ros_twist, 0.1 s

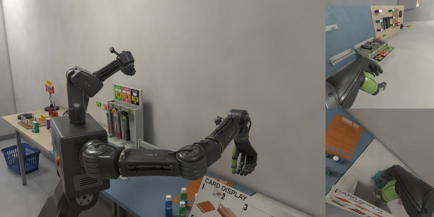R 565 -314 305, -37 -14 -92, 90 20 -40, 21, tips 15 29 124, 21 65 125, 4 65 125, -12 64 122, -27 67 109. L 458 530 648, 71 69 15, 30 -48 83, 28, tips 15 -25 124, 21 -68 125, 4 -68 125, -13 -69 121, -27 -70 110. Base. Camera -200 -1197 863, 43 87 -26, 89 -45 -1

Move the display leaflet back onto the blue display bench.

right_twist: {linear: {x: 0.000, y: -0.004, z: -0.001}, angular: {x: 0.00, y: 0.00, z: 0.00}}
right_gripper: {position: 0.020}
right_thumb: {thumb_x: 0.000, thumb_y: 0.000, thumb_z: 0.000}
right_index: {index_x: 0.000, index_y: 0.000, index_z: 0.000}
right_middle: {middle_x: 0.000, middle_y: 0.000, middle_z: 0.000}
right_ring: {ring_x: 0.000, ring_y: 0.000, ring_z: 0.000}
right_little: {little_x: 0.000, little_y: 0.000, little_z: 0.000}
left_twist: {linear: {x: -0.001, y: -0.006, z: 0.002}, angular: {x: 0.00, y: 0.00, z: 0.00}}
left_gripper: {position: 0.028}
left_thumb: {thumb_x: 0.000, thumb_y: 0.000, thumb_z: 0.000}
left_index: {index_x: 0.000, index_y: 0.000, index_z: 0.000}
left_middle: {middle_x: 0.000, middle_y: 0.000, middle_z: 0.000}
left_ring: {ring_x: 0.000, ring_y: 0.000, ring_z: 0.000}
left_little: {little_x: 0.000, little_y: 0.000, little_z: 0.000}
cmd_vel: {linear: {x: 0.022, y: -0.091}, angular: {z: 0.00}}
